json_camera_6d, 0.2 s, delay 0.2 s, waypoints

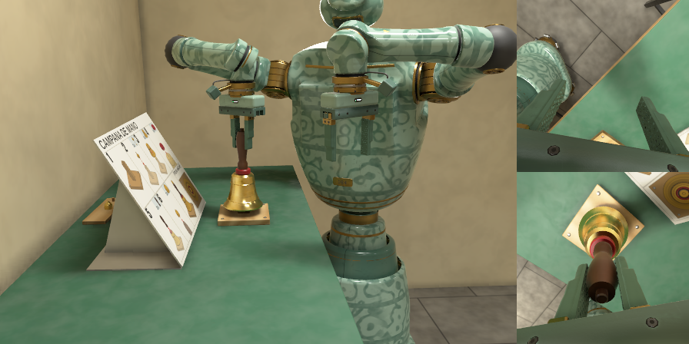R -40 -72 1197, 1 97 24, -80 -14 59, 28. L 183 -41 963, 3 97 25, -86 15 -49, 80. Base. Camera 417, -2 -97 -24
{"right": {"position": [-0.040, -0.072, 1.197], "rotation": [-0.602, 0.198, -0.774, -0.798, -0.136, 0.587], "gripper": 0.028}, "left": {"position": [0.183, -0.041, 0.963], "rotation": [0.509, 0.203, -0.837, -0.861, 0.154, -0.485], "gripper": 0.080}, "base": [0.000, 0.000, 0.000]}

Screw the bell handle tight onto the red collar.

{"right": {"position": [-0.040, -0.071, 1.197], "rotation": [-0.755, 0.166, -0.634, -0.656, -0.175, 0.735], "gripper": 0.023}, "left": {"position": [0.183, -0.041, 0.962], "rotation": [0.505, 0.201, -0.840, -0.863, 0.148, -0.484], "gripper": 0.080}, "base": [0.000, 0.000, 0.001]}
